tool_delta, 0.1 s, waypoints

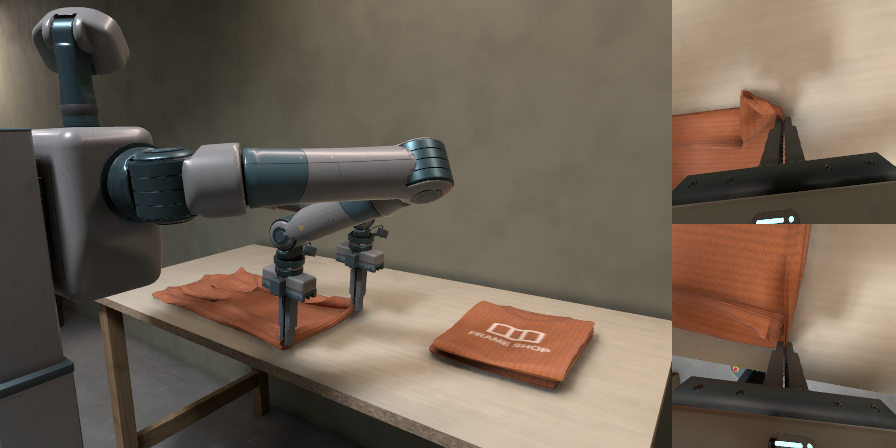R -127 475 1052, -8 99 6, 77 10 -63, 4. L 43 476 1258, -8 99 7, 77 10 -63, 5. Base. Camera 503, -1 19 98, 100 3 0

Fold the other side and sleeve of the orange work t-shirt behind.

R501499500498500500497 L500499500498500500502 B500499500
